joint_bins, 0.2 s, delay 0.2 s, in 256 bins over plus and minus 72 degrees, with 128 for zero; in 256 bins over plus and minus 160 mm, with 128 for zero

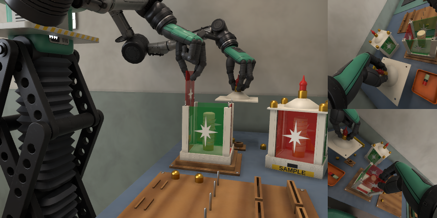R joints 43 13 -78 109 5 -97 78, 373 79 1028, 5 -1 -100, 100 0 5, 0, tips 15 39 124, 23 52 125, 6 52 125, -10 43 56, -22 42 50. L joints 11 30 -1 95 51 -75 -37, 482 289 992, 0 2 -100, -77 64 1, 12, tips 15 -32 124, 23 -58 126, 6 -60 125, -10 -43 56, -22 -42 51. Torso joints 451. Base. Camera 523 -604 1028, -31 94 -13, 95 31 0

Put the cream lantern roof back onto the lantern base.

126 128 125 123 125 135 131 0 128 128 128 128 128 128 128 128 128 128 128 128 128 128 128 128 128 128 128 128 128 128 0 128 128 128 128 128 128 128 128 128 128 128 128 128 128 128 128 128 128 128
